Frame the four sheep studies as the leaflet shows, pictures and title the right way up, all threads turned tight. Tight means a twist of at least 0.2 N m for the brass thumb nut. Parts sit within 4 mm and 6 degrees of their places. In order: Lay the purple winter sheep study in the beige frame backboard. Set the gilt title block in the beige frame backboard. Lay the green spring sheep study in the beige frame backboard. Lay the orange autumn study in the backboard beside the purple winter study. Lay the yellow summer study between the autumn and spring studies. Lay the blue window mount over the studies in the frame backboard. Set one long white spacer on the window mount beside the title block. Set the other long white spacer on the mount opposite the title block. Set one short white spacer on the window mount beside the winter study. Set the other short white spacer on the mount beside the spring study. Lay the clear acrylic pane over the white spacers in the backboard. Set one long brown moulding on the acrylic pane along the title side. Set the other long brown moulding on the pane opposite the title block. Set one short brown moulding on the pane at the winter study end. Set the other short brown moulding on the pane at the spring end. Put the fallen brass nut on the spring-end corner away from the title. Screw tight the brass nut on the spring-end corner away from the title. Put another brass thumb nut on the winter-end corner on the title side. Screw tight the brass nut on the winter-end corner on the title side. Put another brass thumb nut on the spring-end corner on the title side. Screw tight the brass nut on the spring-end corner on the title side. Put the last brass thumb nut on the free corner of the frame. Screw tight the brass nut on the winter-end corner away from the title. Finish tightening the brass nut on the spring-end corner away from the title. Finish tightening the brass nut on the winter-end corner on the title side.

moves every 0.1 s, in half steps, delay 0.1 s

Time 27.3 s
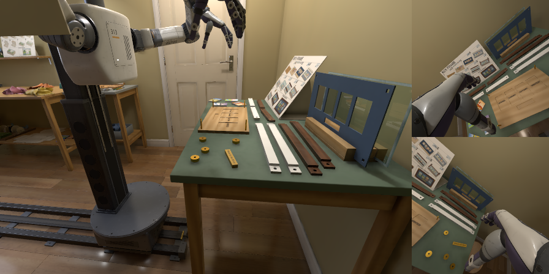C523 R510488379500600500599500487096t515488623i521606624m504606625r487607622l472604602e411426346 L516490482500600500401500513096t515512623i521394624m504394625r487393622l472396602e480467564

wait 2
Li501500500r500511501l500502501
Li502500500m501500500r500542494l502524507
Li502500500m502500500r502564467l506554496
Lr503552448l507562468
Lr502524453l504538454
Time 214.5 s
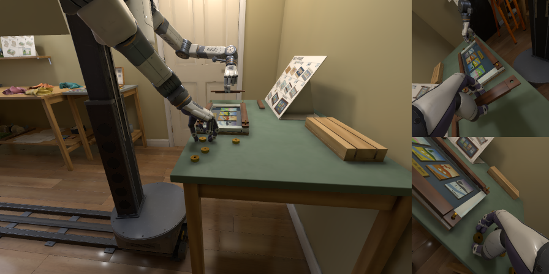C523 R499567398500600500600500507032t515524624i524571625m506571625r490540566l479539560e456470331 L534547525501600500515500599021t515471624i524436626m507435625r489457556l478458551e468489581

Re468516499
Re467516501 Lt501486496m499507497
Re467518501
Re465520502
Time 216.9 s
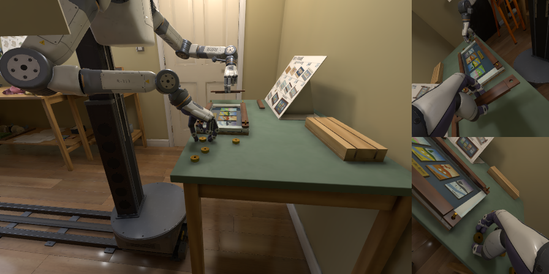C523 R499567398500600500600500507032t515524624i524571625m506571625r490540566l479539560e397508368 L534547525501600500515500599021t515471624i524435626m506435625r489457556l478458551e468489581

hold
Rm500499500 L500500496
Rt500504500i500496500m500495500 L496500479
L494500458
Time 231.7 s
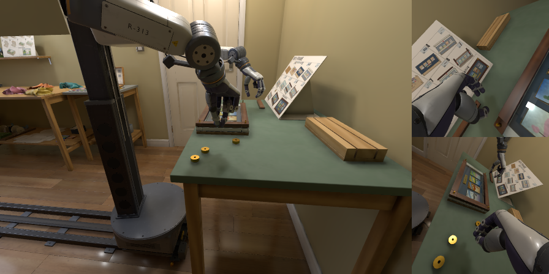C523 R511545374500600500549500587000t515545622i524551625m505551626r490542561l478540555e430467327 L564548491500600500416500554032t515477624i524430625m506429625r490460566l479461559e486490562

L556502590500462500500
L555502593500462500500
L551510586500464500500e506490503
Rm501498499 L546520575502468499500
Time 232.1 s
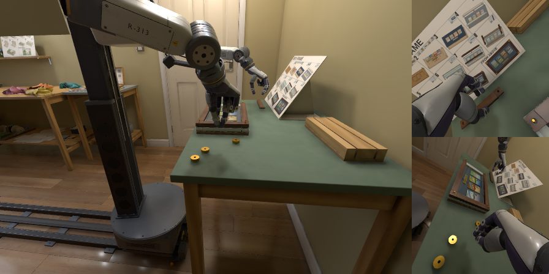C523 R511545374500600500549500587000t515545622i524551625m505551626r490542561l478540555e430467327 L576549510500600499404500527032t515477624i524430625m506429625r490460566l479461559e485490564

L529534548502480499500
L515542521500490500500
L504530507
L500510500
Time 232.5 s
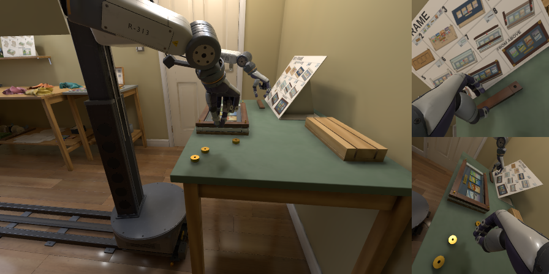C523 R511545374500600500549500587000t515545622i524551625m506551626r490542561l478540555e430467327 L582556519499600499401499514032t515477624i524430625m506429625r490460566l479461559e486490562

L498500501502500499500
hold
Rm499499500
L501504497
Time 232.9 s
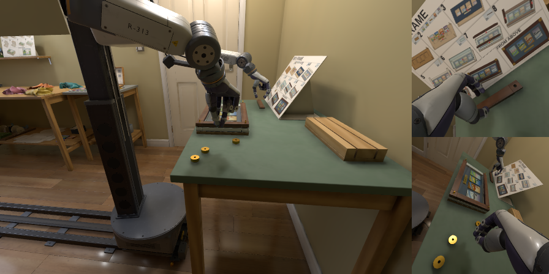C523 R511545374500600500549500587000t515545622i524551625m506551626r490542561l478540555e430467327 L581556520500600500401500514032t515477624i524430625m506429625r490460566l479461559e486490562

Rm500499499 L501518497
L500530500
L500536500
L502534499
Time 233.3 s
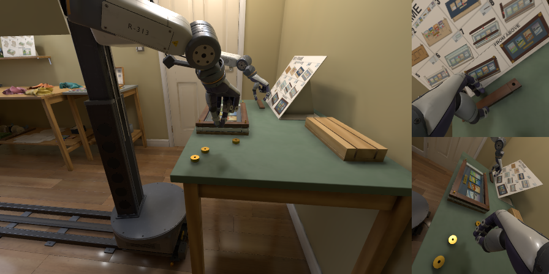C523 R511545374500600500549500587000t515545622i524551625m505551626r490542561l478540555e430467327 L582561520500600500401500514032t515477624i524430625m506429625r490460566l479461559e486492560

L501530497
L500522500
L500512500
hold
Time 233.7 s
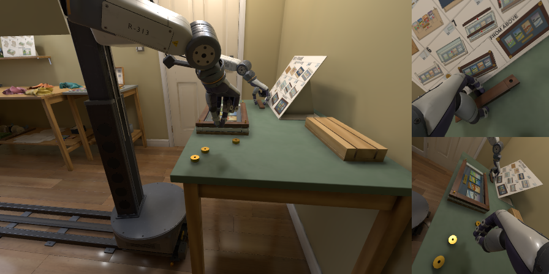C523 R511545374500600500549500587000t515545622i524551625m505551626r490542561l478540555e430467327 L582566519500600500401500515032t515477624i524430625m506429625r490460566l479461559e486494557

hold
L500500500
Lt500497501i500505500m500505500
hold
Lt500496500i500505500m500505500
Lt500495500i500504500m500504500
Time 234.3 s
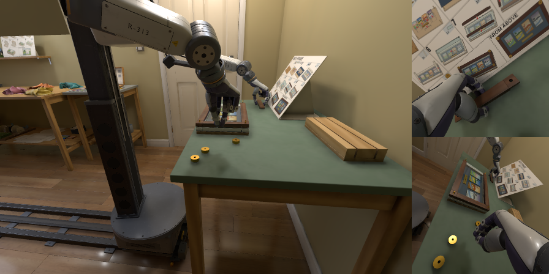C523 R511545374500600500549500587000t515545622i524551625m505551626r490542561l478540555e430467327 L582567519500600500401500515027t515475625i524433625m506433625r490460566l479461559e486494557

Lt500492498i499503499m500503499
Rm499499500 Lt502480494i498509497m499509496r500500497l500500498
L500496500t503470488i498514495m499514493
L500474500t503474491i498513496m499513495r500500497l501500497
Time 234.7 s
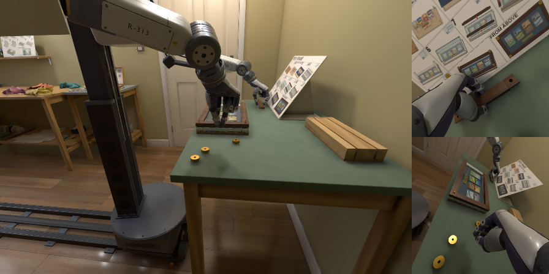C523 R511545374500600500549500587000t515545622i524551625m505552626r490542561l478540555e430467327 L582567519500600500401500515021t515471624i523435625m506435625r490460565l479461558e486494557

Rt500500499 L500448500t502475491i498514496r500500497
L496428497500504500500t502476492i498513496l501499498
Rm501499499 L487424496500510500500t502478493i499512497m500511496r500500497l500500498
Ri499498500 L469438487500528500500t501481494i499510497m500509496l500500498e488470547
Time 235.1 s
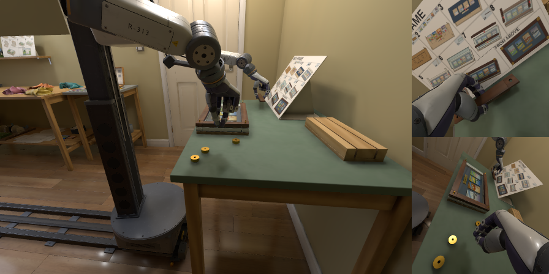C523 R511545374500600500549500587000t514544622i524551625m504551626r490542561l478540555e430467327 L581555519500600500401500516021t515471624i523436625m506436625r490460561l479460556e486491561

L449460479498546501500t501483495i499509498m500508497r500499497l500500498
Rt500501500m500499499 L436484477499556503500t501485496i499507498m500507497l500499498
L433496476498558501500t501487496r500499497l500499498
L435502475498558501500t500488497m500506498r500499498l500499498
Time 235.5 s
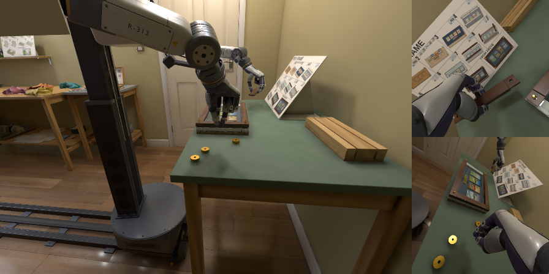C523 R511545374500600500549500587000t515544622i524551626m505551625r490542561l478540555e430467327 L570548515500600500412500548021t515472624i524436625m506436625r490459558l478460553e482486571

L435504475500558500500t500489497i499506498r500499498
L434504473500558500500t500488497l500499499
Rm500498500 L434504473499558503500r500499499
L434504473499558503500t501486496i499506498m500507497
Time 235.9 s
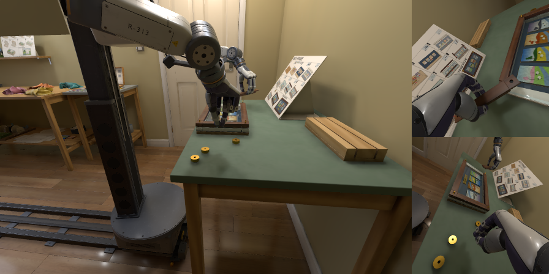C523 R511545374500600500549500587000t515544622i524551626m505551625r490542561l478540555e430467327 L556548509501600501440500580022t515472624i523436625m506436625r490458556l478458551e478485576

L435504475498558501500i499507498
L433504476498558501500t502485496
L434502473499558503500t502484496i499508498m499508497
L436502472501556502500t502483495
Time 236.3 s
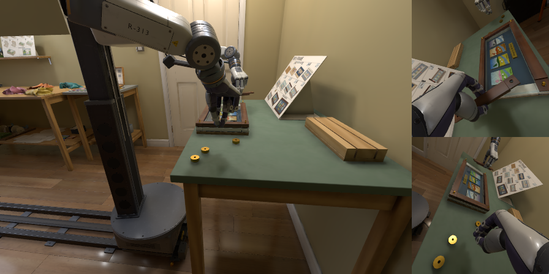C523 R511545374500600500549500587000t515544622i524551626m505551626r490542561l478540555e430467327 L542548504501600500478500598021t515472624i523436625m507436625r490458556l478458551e476485577

L440504475500554500500e508500494
L454516481498540501500t501484495
L475524490499524503500
L487522496
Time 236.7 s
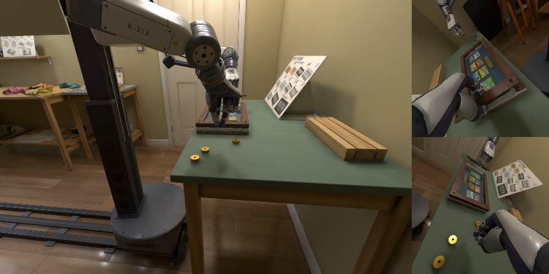C523 R511545374500600500549500587000t515544622i524551626m505551626r490542561l478540555e430467327 L531551500501600500512500599021t515472624i523436625m506436625r490458556l478458551e477485576

L497510499500504500500
Rt500502500
hold
hold
hold
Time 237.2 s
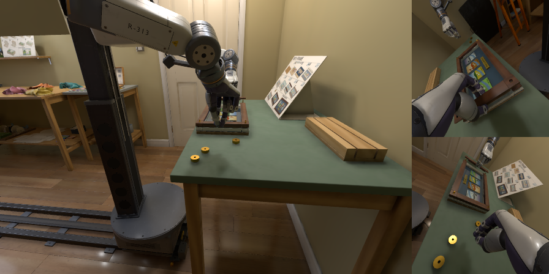C523 R511545374500600500549500587000t515544623i524551626m505551626r490542561l478540555e430467327 L530553500500600500515500599021t515472624i523436625m506436625r490458556l478458551e477487575

L499506498499500503500
L498512496
L499518498
L500518500
L500512500
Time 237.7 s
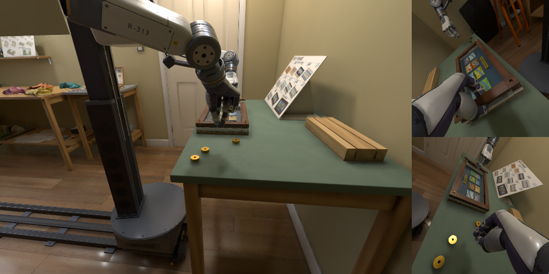C523 R511545374500600500549500587000t515544623i524551626m505551626r490542561l478540555e430467327 L530555499499600499515501599021t515472624i523436625m506436625r490458556l478458551e477488574

hold
hold
hold
L501504502
L501508502500502500500
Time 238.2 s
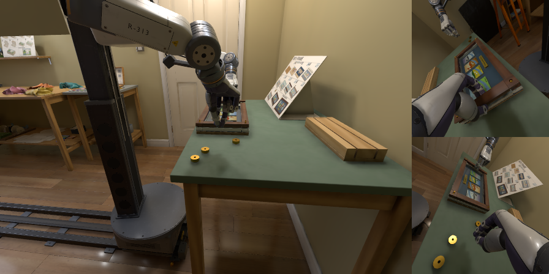C523 R511545374500600500549500587000t515544623i524551626m505551626r490542561l478540555e430467327 L530556499499600499515501599021t515472624i523436625m506436625r490458556l478458551e477489573

L500510500
L500510500
L498508501
hold
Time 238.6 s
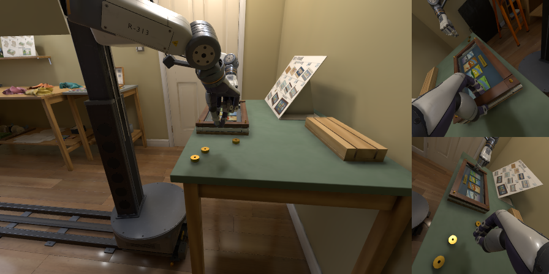C523 R511545374500600500549500587000t515544623i524551626m505551626r490542561l478540555e430467327 L530558499499600499516501599021t515472624i523436625m506436625r490458556l478458551e477489573

L498508501501500502500t501482495i499509497m500508497
hold
Lt501481494
Li499509497
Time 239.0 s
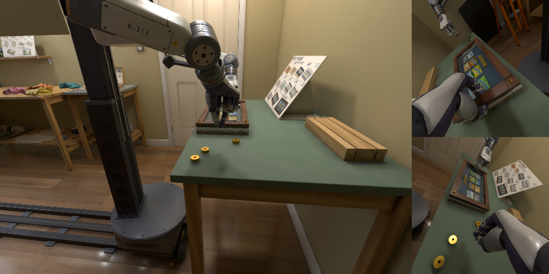C523 R511545374500600500549500587000t515544623i524551626m505551626r490542561l478540555e430467327 L530558499499600499516501599022t515472624i523436625m506436625r490458556l478458551e477489573

Lt500485496i499507498m500507498
L500506500t500495499i500502499m500502499
L500504500t500501500i500499500m500499500
Lt500503500i500497500m500497500
Li500497500m500497500
L502502504
L501500506m500498500r500501501l500501501
L502500508i500499500r500503503l500500503
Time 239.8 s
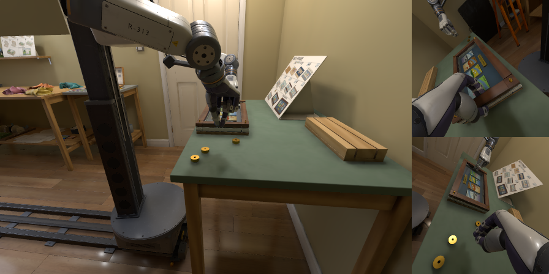C523 R511545374500600500549500587000t515544623i524551626m505551626r490542561l478540555e430467327 L530558499498600500516501599027t515475624i524433625m506433625r490458556l478458551e478489573

L501500506
L501500506r500500502
Lr500500502l500500501
Li500501500m500501500l500501501
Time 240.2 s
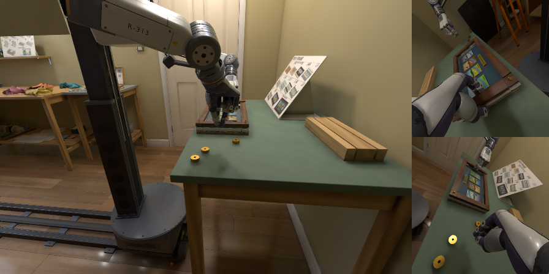C523 R511545374500600500549500587000t515544623i524551626m505551626r490542561l478540555e430467327 L530558501499600499516501599030t515475624i524430625m506430625r490460559l478458554e477489573

Lr500500502
L499500498i500502500
L499500494m500502500r500499501l501501501
L498500492i500503500
L499500494i500501500
